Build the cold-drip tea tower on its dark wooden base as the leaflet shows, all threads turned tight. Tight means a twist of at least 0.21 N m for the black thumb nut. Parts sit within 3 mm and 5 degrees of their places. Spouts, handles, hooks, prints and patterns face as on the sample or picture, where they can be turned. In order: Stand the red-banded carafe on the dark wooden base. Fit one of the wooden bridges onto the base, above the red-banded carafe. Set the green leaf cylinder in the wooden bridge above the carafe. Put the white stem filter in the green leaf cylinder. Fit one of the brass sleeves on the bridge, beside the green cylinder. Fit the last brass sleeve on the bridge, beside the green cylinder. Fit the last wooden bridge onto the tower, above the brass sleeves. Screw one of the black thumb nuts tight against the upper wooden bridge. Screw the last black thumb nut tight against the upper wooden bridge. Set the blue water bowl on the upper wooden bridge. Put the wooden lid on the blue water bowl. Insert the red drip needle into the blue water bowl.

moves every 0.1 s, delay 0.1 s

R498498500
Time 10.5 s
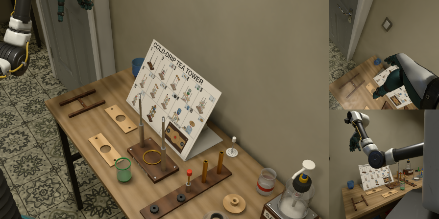C542 R420675574500600500557500582096t515488623i521606624m504606625r487607622l472604602e375690521

hold
Ri501500500r500489501l500498501
Ri502500500m501500500r500458494l502476507
Rm502500500r502436467l506446496
Rm502500500r503447447l507438468
Ri501500500r502475452l504460454
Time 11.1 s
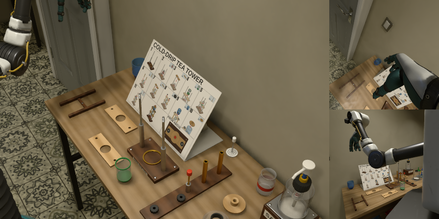C542 R420675574500600500557500582096t515488623i523605624m505606625r488552605l476565606e375690521

hold
Rl501500485
Rt500501500i500499500m500499500r500500498l501500494
R505501501501500500500t500512501i500487501m500488500l501500496
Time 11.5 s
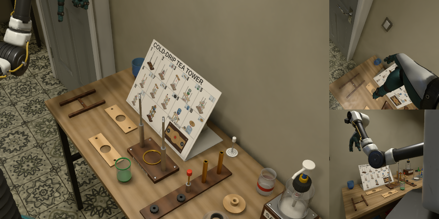C542 R420675574500600500557500582096t515488623i524605624m506606625r490540567l479539563e375690521

R514504503502500500500i500492501
R526509504503501500500t500507501i500494501m500489500
R534513505504503500500t500505500i500497500
R533517499503506500500t500505501i500496500r500500499
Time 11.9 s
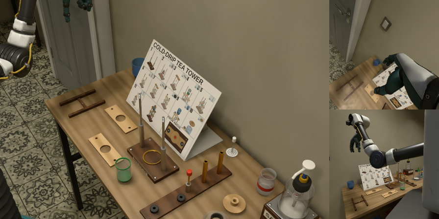C542 R428678575500600503557498582082t515498624i524596626m506594625r490540567l479539560e382691518

R524519490500509499500t500513501i500493500m500496500r500500497l500500498
R515520482498513499500t500504500i500499500m500498500r500500499l500500499
R510521477497515499500t500509500i500497501m500494500r500501498l500500498
R507519477497514500500t500494499i500502500m500502500r500500501l500500501
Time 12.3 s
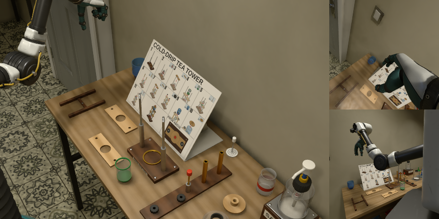C542 R439688570500600502571498571068t515508625i524591626m506590625r490540565l478539558e384698515

R504513481498510500500
R501506488499506500500r500500502
R500501494
hold
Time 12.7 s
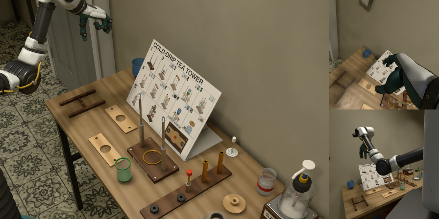C542 R440692564500600501577499563075t515502624i524592626m506592625r490540566l478539559e384703513

Rl501500500
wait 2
R497498500
R496497500
hold
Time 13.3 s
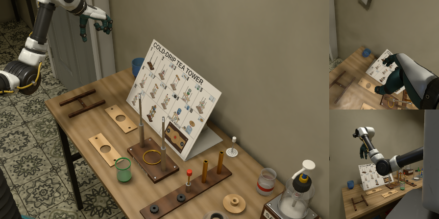C542 R440692564500600500577500564076t515502624i524592626m506593625r490540566l479539559e384702513

hold
hold
B500498500
B502492499
R499498499 B505482498
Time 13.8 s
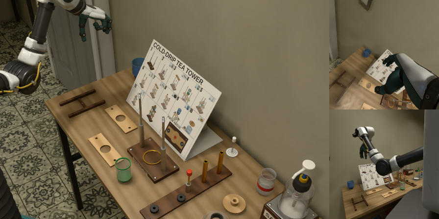C542 R440692564500600500577500564076t515502624i524592626m506593625r490540566l479539559e385702512

B508470496
B511458495
B513449494
B515442494
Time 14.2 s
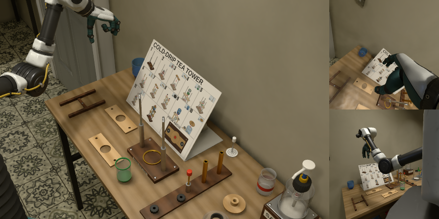C542 R453691558501600500578500563076t515502624i524592626m506593625r490540566l479539559e401702506

B516438493
B517434492
B517432492
B517432492
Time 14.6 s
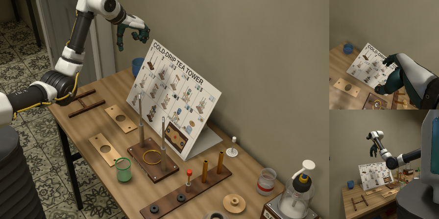C542 R481692546500600500579500561076t515502624i524592626m506593625r490540566l479539559e427702495

B517436493
B516440493
B514446494
B512454494
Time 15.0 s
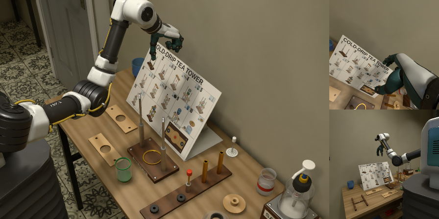C542 R509692532500600500581500559076t515502624i524592626m506593625r490540566l479539559e452702484

B509464496
B506475497
B503486498
hold
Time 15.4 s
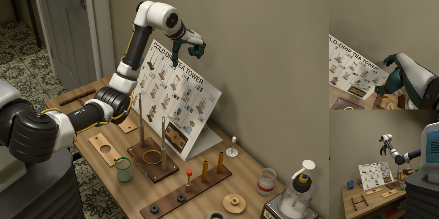C542 R523692525500600500581500558076t515502624i524592626m506593625r490540566l479539559e463702478

hold
hold
hold
hold
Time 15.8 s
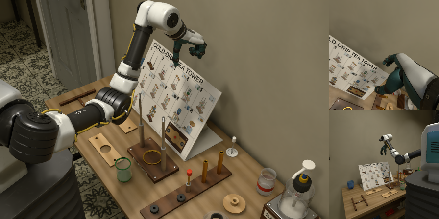C542 R522691526500600500581500558076t515502624i524592626m506593625r490540566l479539559e463702478

hold
hold
hold
hold
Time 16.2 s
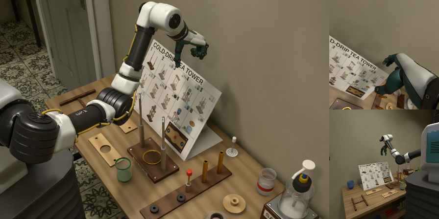C542 R523692525500600500581500558076t515502624i524592626m506593625r490540566l479539559e463702478

R498498500
hold
hold
hold
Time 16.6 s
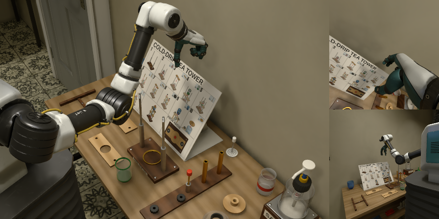C542 R523692525500600500581500558076t515502624i524592626m506593625r490540566l479539559e464702478

R508503493500501500500
R518508485500502500500
R530513475500503500500
R536516468501503500500
